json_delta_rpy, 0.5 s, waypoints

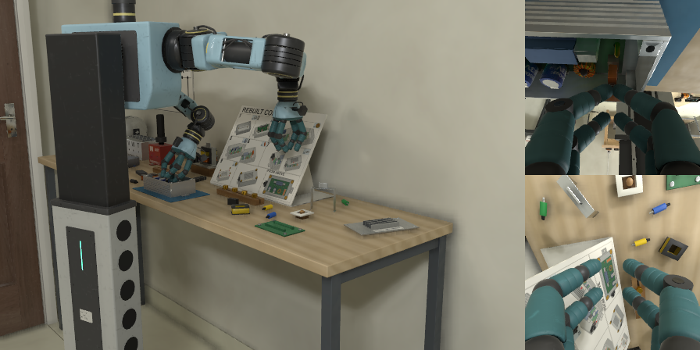R 303 -378 181, 0 0 -100, -87 49 0, 22, tips 19 -19 131, 19 19 131, -19 19 131, -19 -19 131. L 236 14 64, -55 23 -81, -32 -94 -5, 0, tips 19 7 131, 19 -7 130, -19 -10 131, -19 9 131. Base. Camera -1197 -1167 461, 84 49 -21, 50 -86 -1

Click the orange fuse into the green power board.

{"right": {"position": {"x": 0.0, "y": 0.0, "z": -0.1}, "grip": 0.19, "index": {"index_x": 0.0, "index_y": 0.0, "index_z": -0.1}, "middle": {"middle_x": 0.0, "middle_y": 0.7, "middle_z": -0.1}, "ring": {"ring_x": 0.0, "ring_y": -0.7, "ring_z": -0.1}}, "left": {"position": {"x": -1.0, "y": 0.6, "z": -8.0}, "rotation": {"roll": 0.0, "pitch": -0.1, "yaw": 0.0}, "thumb": {"thumb_x": -0.1, "thumb_y": -2.1, "thumb_z": -0.1}, "index": {"index_x": 0.0, "index_y": 5.9, "index_z": -1.4}, "middle": {"middle_x": 0.0, "middle_y": 0.1, "middle_z": 0.0}, "ring": {"ring_x": 0.0, "ring_y": -0.1, "ring_z": 0.0}}, "base": {"forward": -0.1, "left": 0.0, "turn_left": 0.0}}
